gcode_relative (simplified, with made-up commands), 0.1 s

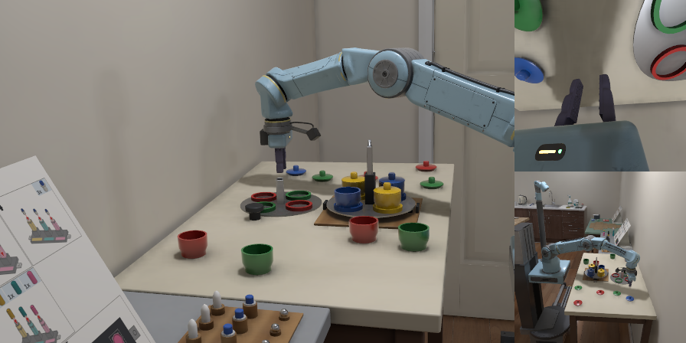R 703 -287 911, -1 0 -100, -9 100 0, 27. Base. Camera 267 1208 1287, 31 -92 -24, -95 -30 -6

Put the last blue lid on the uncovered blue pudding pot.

M100 (base) 0.0 -3.8 0.0
